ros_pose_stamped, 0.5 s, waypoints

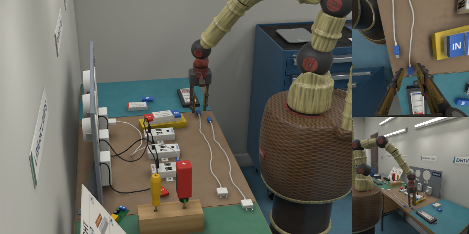R 383 -324 46, -1 -13 -99, 100 -7 0, 38. Base. Camera 815 1536 982, -16 -87 -46, -98 18 0
pose: {position: {x: 0.3828, y: -0.3241, z: 0.0458}, orientation: {x: 0.730, y: 0.680, z: -0.049, w: 0.043}}
gripper: {position: 0.0377}
base: {forward: 0.0000, left: 0.0000, turn_left: 0.000}

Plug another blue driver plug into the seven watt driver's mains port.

pose: {position: {x: 0.3825, y: -0.3246, z: 0.0435}, orientation: {x: 0.730, y: 0.680, z: -0.050, w: 0.045}}
base: {forward: -0.0001, left: 0.0000, turn_left: 0.000}
